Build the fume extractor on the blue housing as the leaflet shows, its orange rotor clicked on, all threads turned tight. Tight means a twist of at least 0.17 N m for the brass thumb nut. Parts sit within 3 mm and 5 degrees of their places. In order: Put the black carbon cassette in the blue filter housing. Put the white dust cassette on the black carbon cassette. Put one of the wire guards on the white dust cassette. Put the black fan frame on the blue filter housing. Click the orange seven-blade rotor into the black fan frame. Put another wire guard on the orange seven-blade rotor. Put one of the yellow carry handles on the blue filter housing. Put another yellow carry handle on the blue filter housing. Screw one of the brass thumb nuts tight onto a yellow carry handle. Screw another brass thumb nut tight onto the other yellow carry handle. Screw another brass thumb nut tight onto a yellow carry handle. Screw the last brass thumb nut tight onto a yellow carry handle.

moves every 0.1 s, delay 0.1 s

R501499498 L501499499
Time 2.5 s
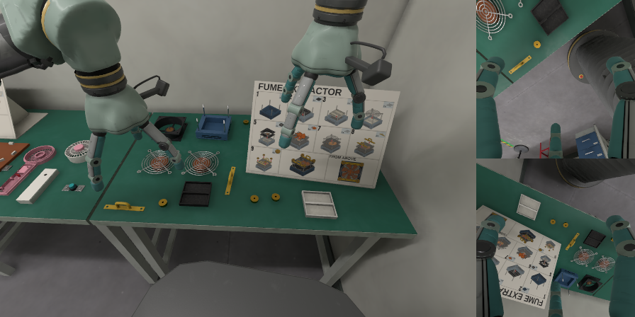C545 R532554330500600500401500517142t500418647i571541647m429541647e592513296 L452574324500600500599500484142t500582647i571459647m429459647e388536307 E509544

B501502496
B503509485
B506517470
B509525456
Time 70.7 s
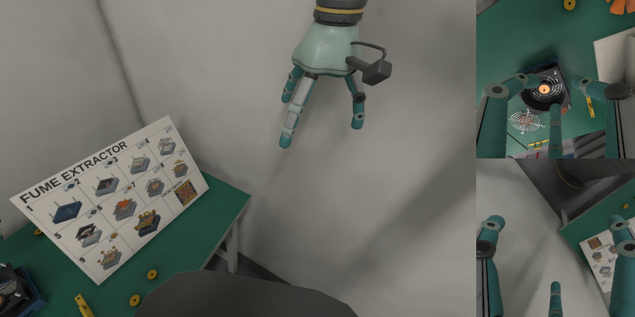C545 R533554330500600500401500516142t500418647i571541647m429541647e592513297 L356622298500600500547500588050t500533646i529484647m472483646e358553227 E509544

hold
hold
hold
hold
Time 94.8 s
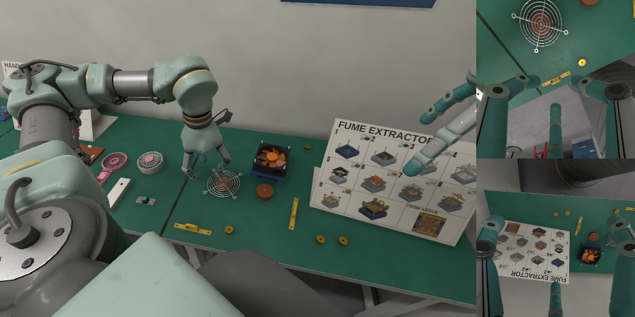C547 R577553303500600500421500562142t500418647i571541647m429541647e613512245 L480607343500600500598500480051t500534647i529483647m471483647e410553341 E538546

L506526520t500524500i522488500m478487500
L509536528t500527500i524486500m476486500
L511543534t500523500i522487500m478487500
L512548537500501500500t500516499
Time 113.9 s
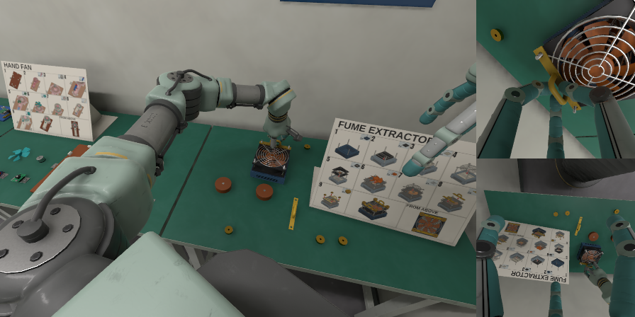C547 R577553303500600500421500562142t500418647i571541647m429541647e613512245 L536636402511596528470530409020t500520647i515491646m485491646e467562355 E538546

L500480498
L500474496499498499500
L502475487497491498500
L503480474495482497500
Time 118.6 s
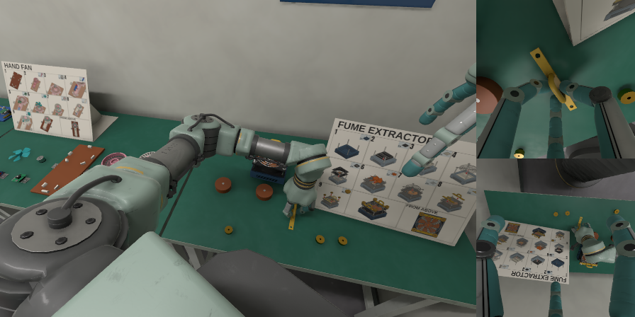C547 R577553303500600500421500562142t500418647i571541647m429541647e613512245 L546656340500600500595500469013t500514647i512493647m487493647e477585349 E538546

L500494499t500495500i494503499m506503499
L500489499t500495500i495503500m505503500
L499480499t500500499i496503500m505503500
L499473500500499500500t500497498i497502498m503502498
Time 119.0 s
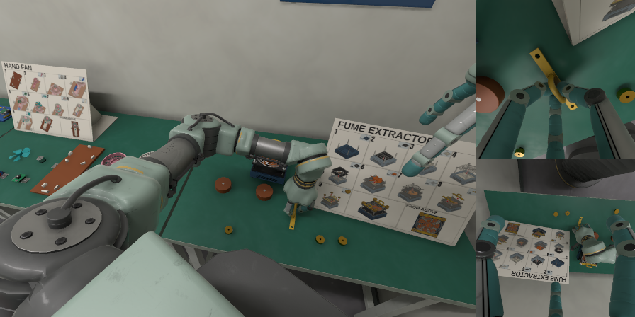C547 R577553303500600500421500562142t500418647i571541647m429541647e613512245 L546654340500600500595500469002t500510648i507495648m492495648e477584349 E538546

L497464503499494500500t500493496i492505494m508505494
L495458509498488500500t500488495i487507491m512507491
L490455518497476501500t500488494i486508490m513507491
L486456527495465503500e487482507
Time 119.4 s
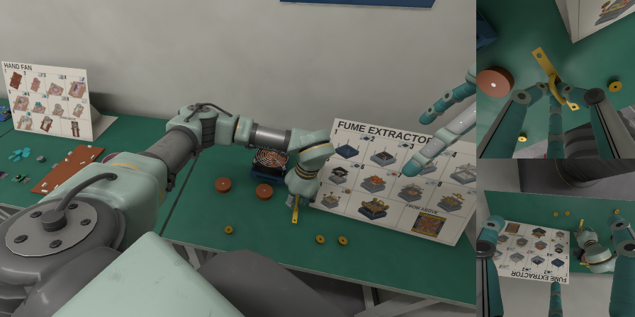C547 R577553303500600500421500562142t500418647i571541647m429541647e613512245 L545642342500600499597500477000t500508646i506497646m494497646e474577352 E538546

L482461535494455505500m513507492e487487505
L480466538494450506500
L479471540494448507500
L478476540494447508500
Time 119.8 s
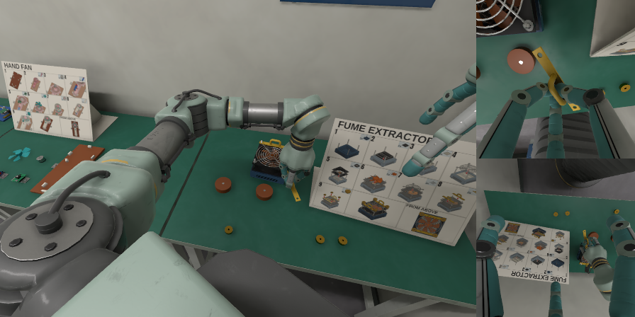C547 R577553303500600500421500562142t500418647i571541647m429541647e613512245 L539630353497600491596505528000t500507646i505497646m494497646e470572354 E538546

L478482540495447510500
L479488539495448511500
L481497536496453511500
L483505531497459510500
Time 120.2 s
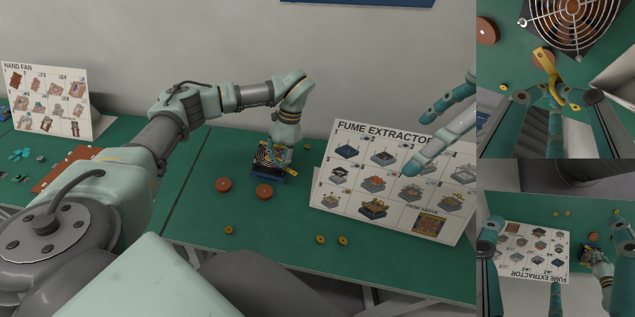C547 R577553303500600500421500562142t500418647i571541647m429541647e613512245 L532624367494598481561518577000t500507646i505497646m494497646e468569354 E538546

L488512522498471508500
L493515513499482505500
L497512505
hold
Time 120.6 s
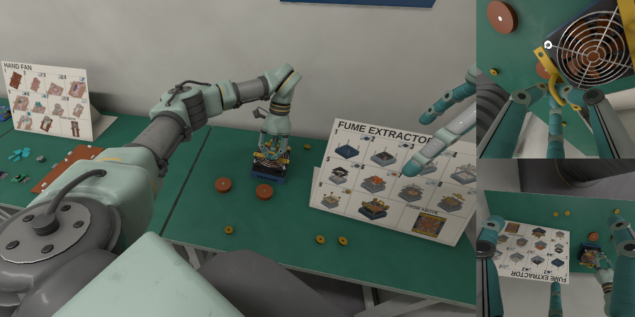C547 R577553303500600500421500562142t500418647i571541647m429541647e613512245 L528629374493597476531525592000t500507646i505497646m494497646e470571354 E538546

hold
hold
hold
hold
L500501498497501502500
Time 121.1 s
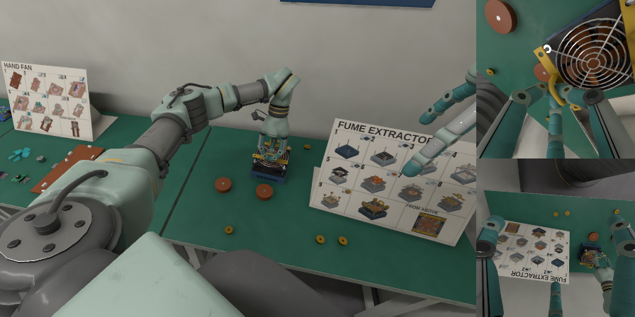C547 R577553303500600500421500562142t500418647i571541647m429541647e613512245 L528630375493597477530524592000t500507646i505497646m494497646e470571354 E538546

L501504498494502504500
L501505498
L501505499
L500505498
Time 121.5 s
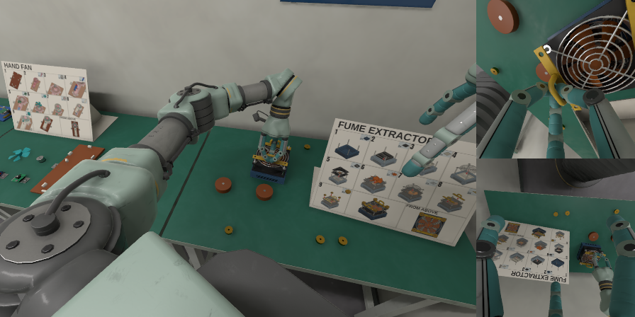C547 R577553303500600500421500562142t500418647i571541647m429541647e613512245 L528632375489595472530530590000t500507646i505497646m494497646e474571353 E538546

L499505498
L499504498
L500504498
L500504498
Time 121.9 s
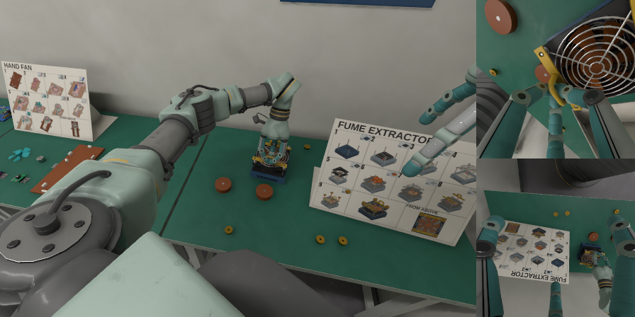C547 R577553303500600500421500562142t500418647i571541647m429541647e613512245 L528634375489595471530531590000t500507646i505497646m494497646e475572353 E538546

L500505498
L500504498
L500504498
hold
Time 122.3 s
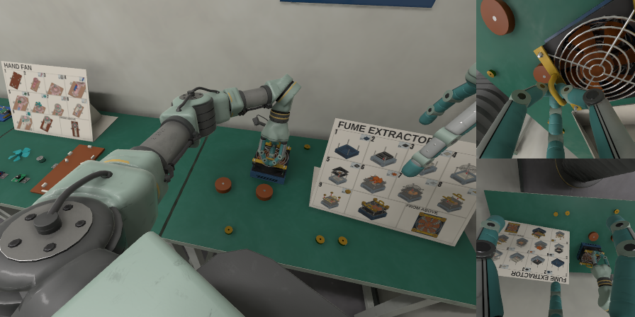C547 R577553303500600500421500562142t500418647i571541647m429541647e613512245 L528636374489595472530530590000t500507646i505497646m494497646e475573352 E538546

hold
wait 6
L500497498t500493496i489506493m510506493
L500496498t500502498i500500497m500500497
Lt500514500i512493500m489493500
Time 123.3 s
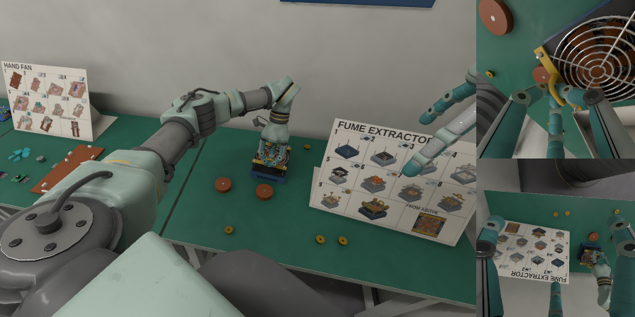C547 R577553303500600500421500562142t500418647i571541647m429541647e613512245 L528636374489595472530530590000t500508646i505497646m494497646e475573352 E538546

L499496498t500517501i516491501m485491501
L499494498
L499489498
L500482498
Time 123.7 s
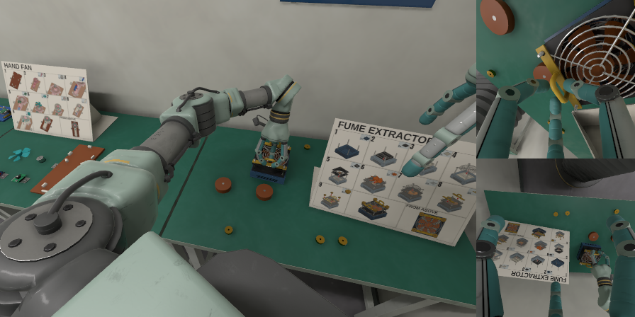C547 R577553303500600500421500562142t500418647i571541647m429541647e613512245 L528635374489595472530530590030t500524647i519489647m481489646e474572353 E538546

L501475497
L506473491501499500500
L512476483502499499500
L522483471504498499500e506504498
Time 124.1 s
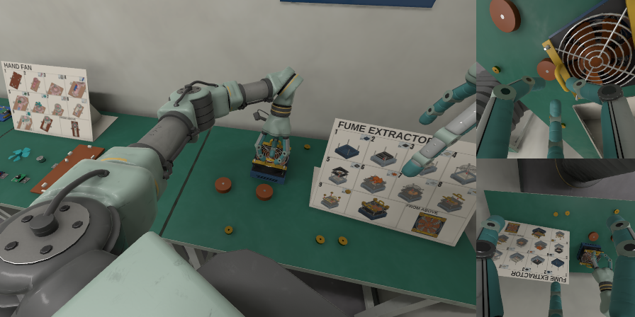C547 R577553303500600500421500562142t500418647i571541647m429541647e613512245 L529628373489595472530530591034t500525647i521488647m479488647e474568354 E538546

L531490461505498499500
L537498453506497499500
L541502450507497498500
L542507448507497498500
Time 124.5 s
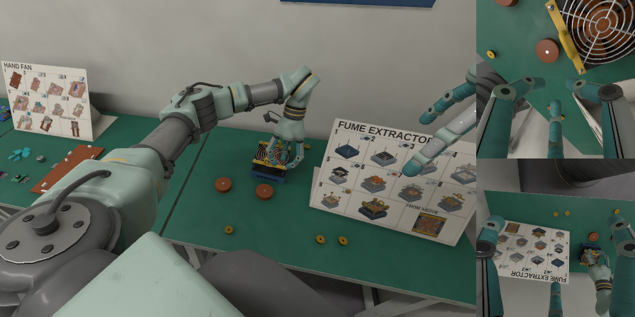C547 R577553303500600500421500562142t500418647i571541647m429541647e613512245 L539625361491597478528524593034t500525647i521488647m479488647e478572352 E538546

L542509448507497497500e530515489
L541513448507496497500
L541514448507496497500e536513485
L540516449507496498500e538511483
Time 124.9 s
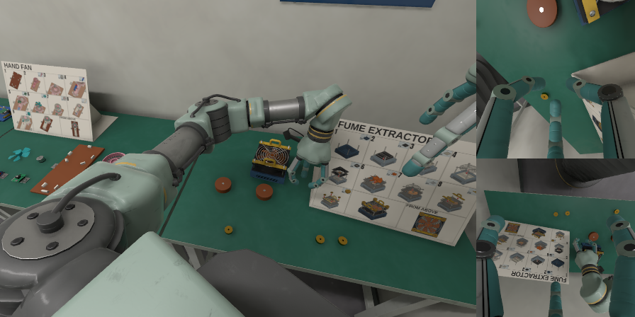C547 R577553303500600500421500562142t500418647i571541647m429541647e613512245 L552628346494599485525516595034t500525647i521488647m479488647e485576349 E538546

L540517450507497498500e540505482
L540519450507497497500e541505480
L539520452506497497500e541505478
L534520456505497497500e537508477
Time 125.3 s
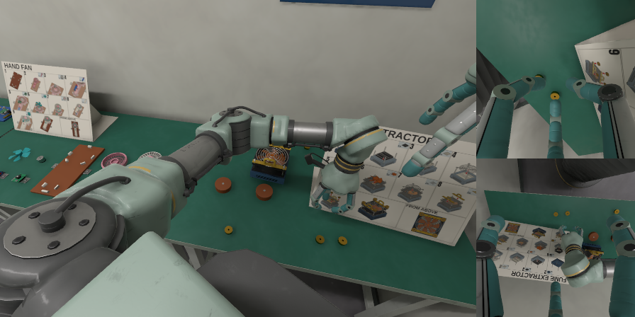C547 R577553303500600500421500562142t500418647i571541647m429541647e613512245 L567636328497600494521506598034t500525647i521488647m479488647e501580342 E538546

L528519463505498498500e532507478
L520517473504498498500e524505483
L513513483e516503488
L506508491e507502494
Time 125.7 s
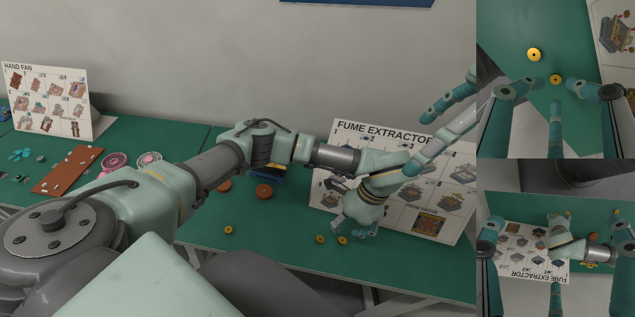C547 R577553303500600500421500562142t500418647i571541647m429541647e612512245 L576642317499600499519501598034t500525647i521488647m479488647e509581337 E538546

hold
hold
hold
hold
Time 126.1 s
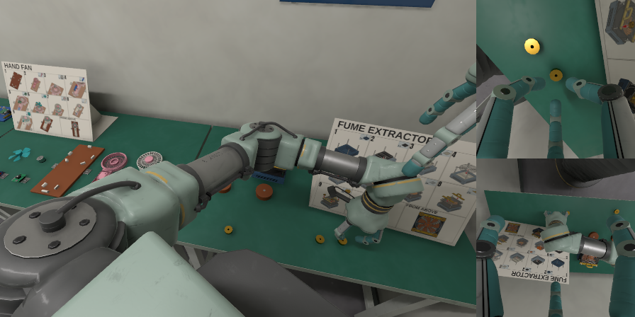C547 R577553303500600500421500562142t500418647i571541647m429541647e612512245 L578644315500600500518500598034t500525647i521488647m479488647e511581335 E538546

hold
L499499500
L499499501
hold
L498499501
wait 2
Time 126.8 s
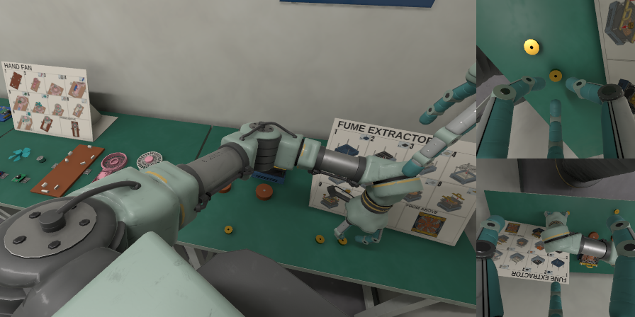C547 R577553303500600500421500562142t500418647i571541647m429541647e612512245 L578644315500600500518500598034t500525647i521488647m479488647e510581336 E538546

hold
L499508499
L500518498
L500526498
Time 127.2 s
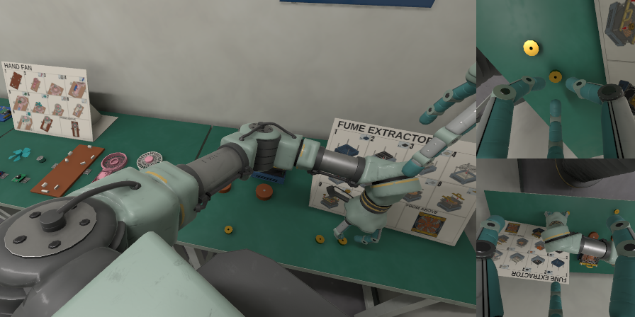C547 R577553303500600500421500562142t500418647i571541647m429541647e612512245 L578647315500600500518500598034t500525647i521488647m479488647e510583335 E538546

L499528499
L499523500
L498517500
L499508499
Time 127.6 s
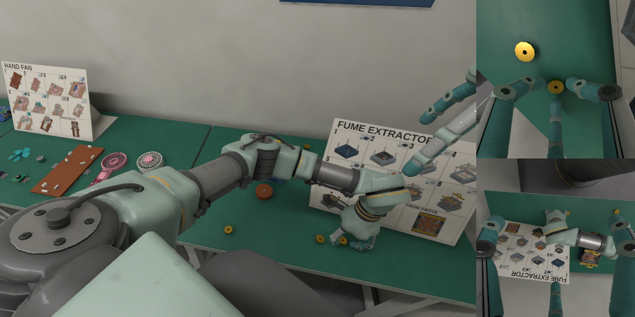C547 R577553303500600500421500562142t500418647i571541647m429541647e612512245 L578655315500600500518500598034t500525647i521488647m479488647e510588333 E538546

hold
L499500499
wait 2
L499500500t500495500i495503500m504502500
hold
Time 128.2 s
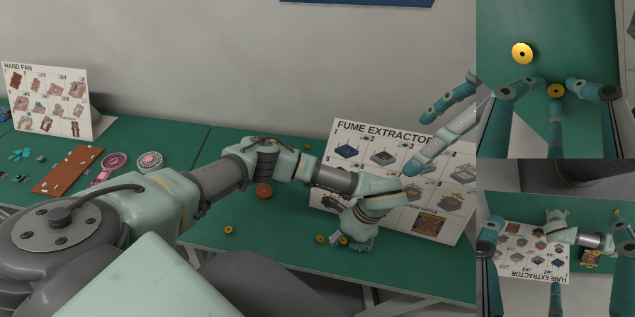C547 R577553303500600500421500562142t500418647i571541647m429541647e612512245 L578656315500600500518500598034t500525647i521488647m479488647e510589333 E538546

L499500499t500495500i495503500m504503500
Lt500495500i495503500m505503500
L499499499t500495500i496502500
L499498499t500498499i497502498m502501499
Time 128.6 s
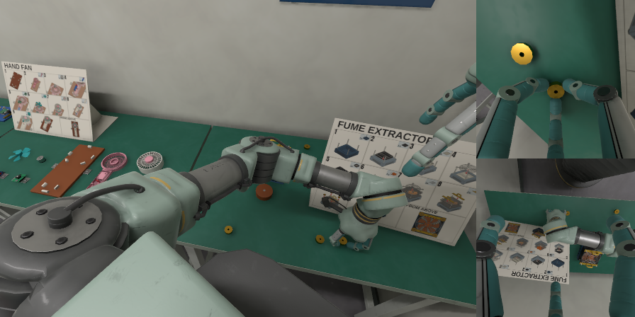C547 R577553303500600500421500562142t500418647i571541647m429541647e612512245 L578657315500600500518500598022t500519647i516491647m483491647e510589332 E538546

L499494499t500496498i493504496m505503497
L499489500t500495497i492505495m508504496
L499480500
L498473501500499500500
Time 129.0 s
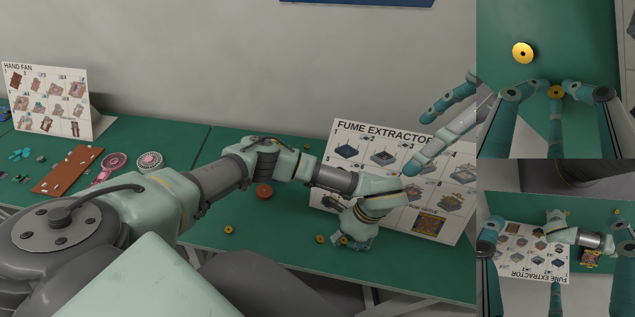C547 R577553303500600500421500562142t500418647i571541647m429541647e612512245 L578655315500600500518500598020t500518646i515491646m484491646e510587333 E538546

L493469505500494500500
L487468513500487500500i493504497
L475470523500476500500
L465471534500465500500
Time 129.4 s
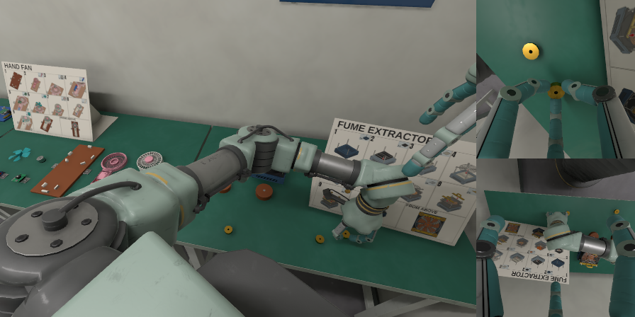C547 R577553303500600500421500562142t500418647i571541647m429541647e612512245 L575645318500600500509500600020t500518646i515492646m484491646e506582338 E538546

L456474543500456500500
L452475549500451500500
L449477551500448500500e447487525
L448479552500446500500e447487522
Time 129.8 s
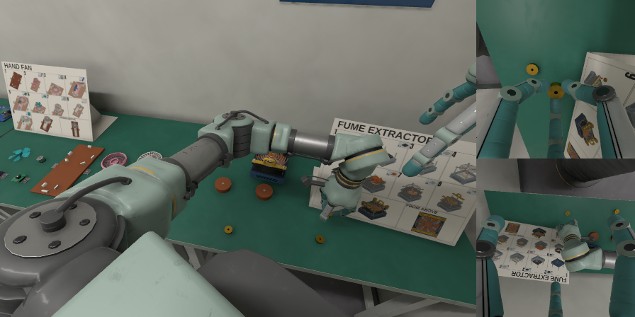C547 R577553303500600500421500562142t500418647i571541647m429541647e613512245 L561637332500600500460500592020t500518646i515491646m484491646e490579347 E538546

L447481553500445501500t500494497i491505496m508505496
L447483553500445501500t500493497i490505495m509506495
L447484553500445500500t500495498i493504497m507504497
L447485553500445500500
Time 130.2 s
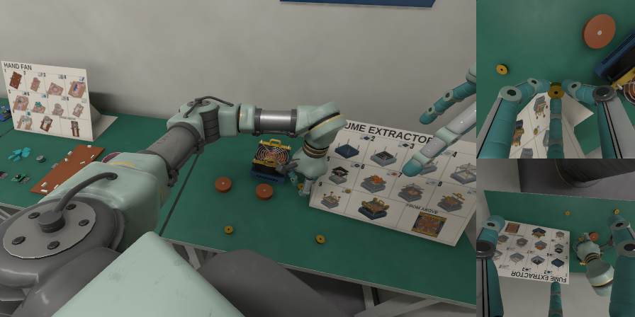C547 R577553303500600500421500562142t500418647i571541647m429541647e613512245 L544630350500600500413500549019t500518646i515492646m484492646e471576352 E538546

L447486553500445500500
L448489552500446501500
L452492548500450501500
L458496541500457500500
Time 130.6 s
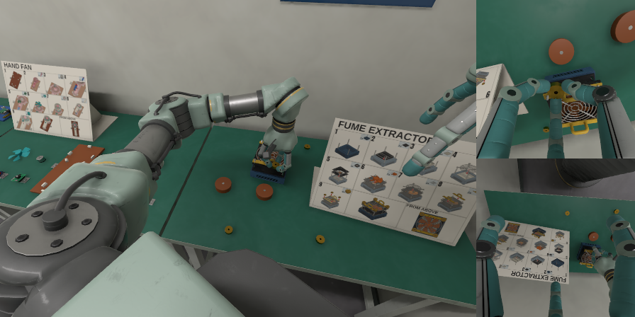C547 R577553303500600500421500562142t500418647i571541647m429541647e613512245 L526627369500600500401500487020t500518646i515492646m484491646e457575353 E538546

L468501530500467500500
L478504520501478500500
L489503510501488500500
hold
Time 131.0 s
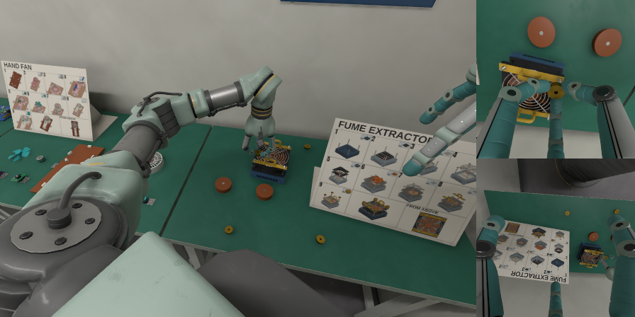C547 R577553303500600500421500562142t500418647i571541647m429541647e613512245 L516627379500600499412500452020t500518646i515492646m484491646e451577352 E538546

L499499500
hold
hold
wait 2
L501498497
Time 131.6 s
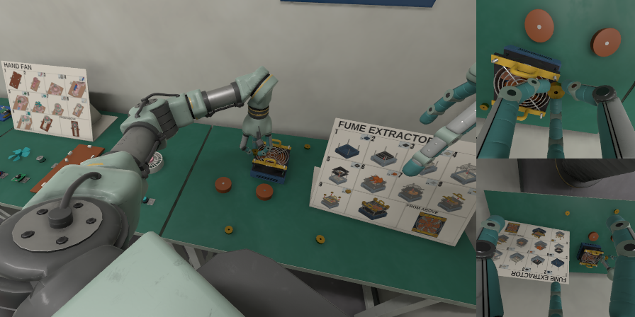C547 R577553303500600500421500562142t500418647i571541647m429541647e613512245 L515628380500600500414500450020t500518646i515492646m484491646e450577352 E538546

hold
hold
L501498498
hold
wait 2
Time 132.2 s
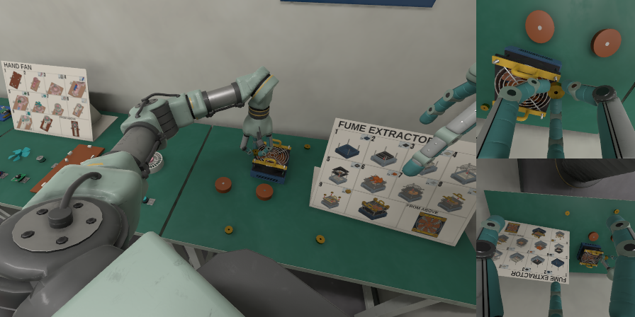C547 R577553303500600500421500562142t500418647i571541647m429541647e613512245 L516628380500600500414500450020t500518646i515492646m484491646e451577352 E538546

L500502499500493501500
L500506499500487501500
L500510499500481501500
L500510499501481500500
L500509498500486500500
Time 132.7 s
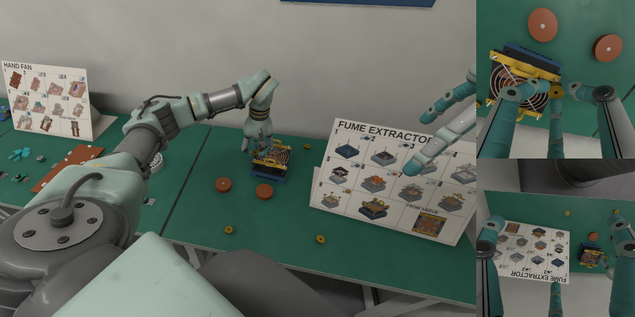C547 R577553303500600500421500562142t500418647i571541647m429541647e613512245 L516630380499600500422499437020t500518646i515492646m484491646e452579352 E538546

L500506498
L500504498
L500502499
L500502499
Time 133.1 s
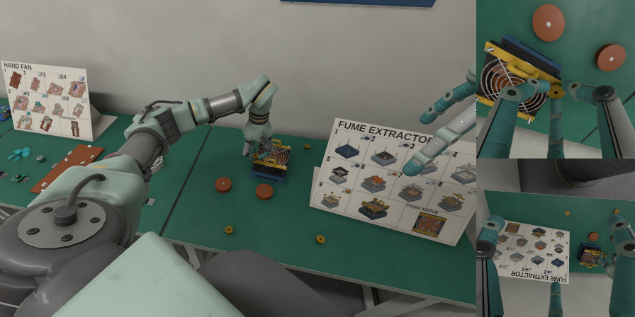C547 R577553303500600500421500562142t500418647i571541647m429541647e613512245 L516633380499600499428499430020t500518646i515492646m484491646e452581351 E538546

L500502499
L500501498
hold
hold
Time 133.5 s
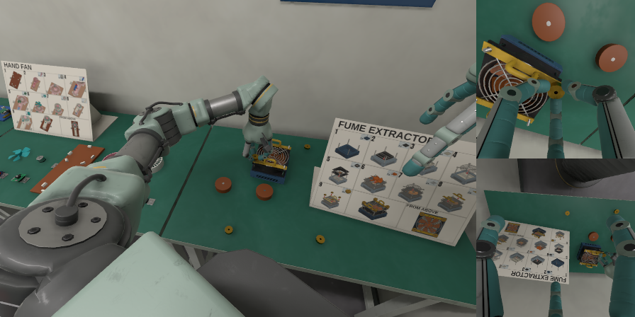C547 R577553303500600500421500562142t500418647i571541647m429541647e613512245 L516634380499600499428499430020t500518646i515492646m484491646e452582351 E538546

hold
L500500498501507500500
L500501498501518500500
L500502499500538500500
L500502499500556500500i494503497m507504496
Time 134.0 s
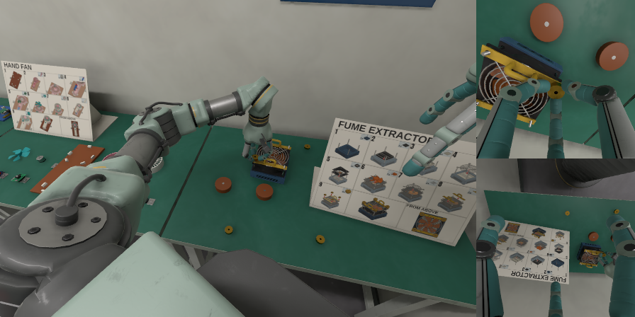C547 R577553303500600500421500562142t500418647i571541647m429541647e613512245 L516634380500600500420500440020t500518646i515492646m484491646e451581351 E538546

L500500499500567500500
L499499499500572500500t500494497i492504496m509505495
L499498499500574500500t500495497i494504497m507503496
L500498499500575500500t500494497i493504497m509504496
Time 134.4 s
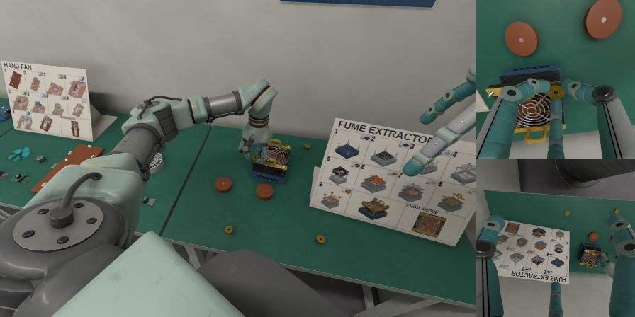C547 R577553303500600500421500562142t500418647i571541647m429541647e613512245 L515635380500600500401500512019t500518646i515491646m484492646e450576352 E538546

L500498499500575500500t500493497i492505496m510505495
L500498499501575500500i491506496m511505495
L500498499501575500500
L500498499500575500500
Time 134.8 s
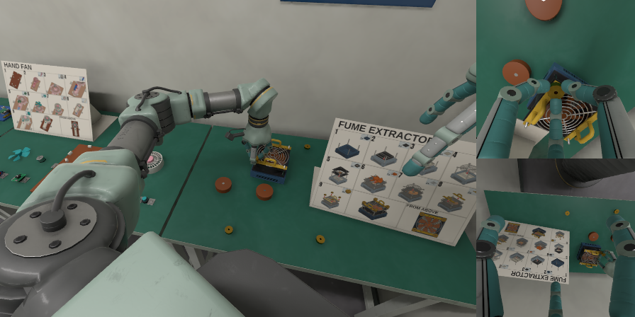C547 R577553303500600500421500562142t500418647i571541647m429541647e613512245 L515635380500600500445500584019t500518646i515491646m484491646e450571354 E538546

L500498499500575500500i491506495m510506495
L500498498500575500500t500496498i494504497m508502497
L500499498500575500500t500495498i494509496m510497497
L499500498501575501500i494512495m511495497
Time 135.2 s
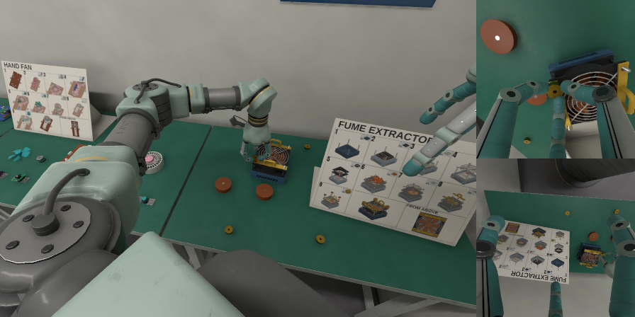C547 R577553303500600500421500562142t500418647i571541647m429541647e613512245 L516635380501600500528500596019t500517645i514488647m483496645e450566354 E538546

L499499499501575501500t500493497i492512494m512497495
L499499499501575500500m512498496
L499499499500575500500i491510494
L499499500500575500500
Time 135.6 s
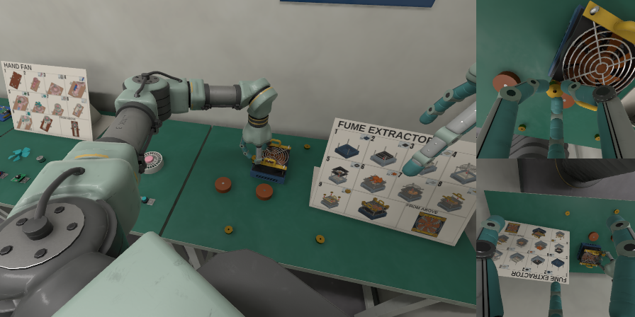C547 R577553303500600500421500562142t500418647i571541647m429541647e613512245 L516635380501600500592499540018t500517645i516490647m485494645e450562355 E538546

L499499500500575500500
L500499500500575500500
L500499500501575500500
L500499500501575500500t500494498m511498496
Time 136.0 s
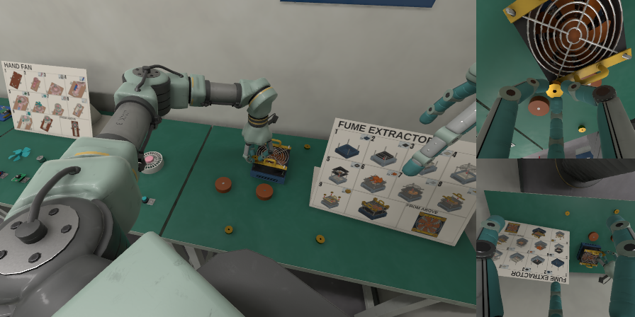C547 R577553303500600500421500562142t500418647i571541647m429541647e613512245 L515635380500600499594499465018t500517645i516490647m485493645e451560355 E538546

L501499500501575500500
L501499500500575500500
L501499500500575500500
L501499499500571500500
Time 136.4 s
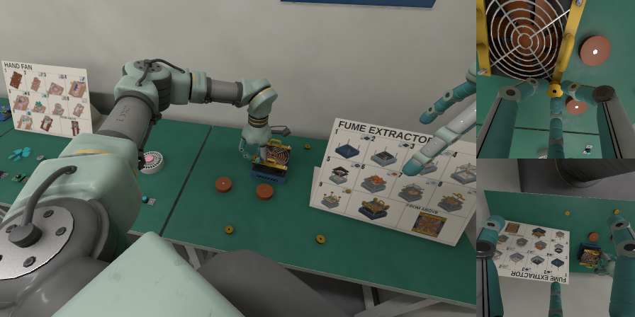C547 R577553303500600500421500562142t500418647i571541647m429541647e613512245 L515635380500600499524499403019t500517646i516491647m486493645e452555356 E538546

L502499499500551500500
hold
hold
L502499498501503500500
